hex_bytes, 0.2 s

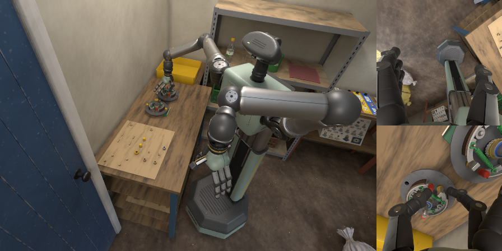R -89 1009 1428, 0 100 0, -87 0 -49, 26, tips 0 -22 145, 23 102 129, 0 21 147, -23 102 129. L 125 626 405, 0 100 0, -52 0 86, 126, tips 0 76 145, 23 -74 147, 0 -74 147, -23 -74 147. Base. Camera 1135, 6 70 71, 100 -8 0

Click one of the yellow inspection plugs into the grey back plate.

9AB9AA7437E67EE7CCCA88008008008008008008008008008008008007FD7FC800800800800000800800800800800800800800800800800800800800800
